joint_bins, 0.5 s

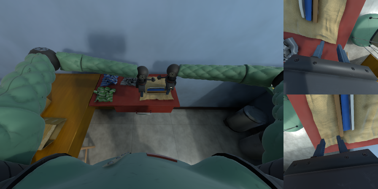R joints 79 52 -99 119 75 -78 -21, 645 -212 829, 0 0 -100, 100 -1 0, 38. L joints 84 30 -105 115 77 -76 -3, 623 -3 831, 0 0 -100, -100 1 0, 42. Torso joints 682. Base. Head 0 52. Camera 139 -2 1434, 61 0 -79, 0 -100 0

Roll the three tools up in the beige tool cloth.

127 148 127 139 127 130 119 95 128 128 128 128 128 128 128 97 128 128 128 128 128 128
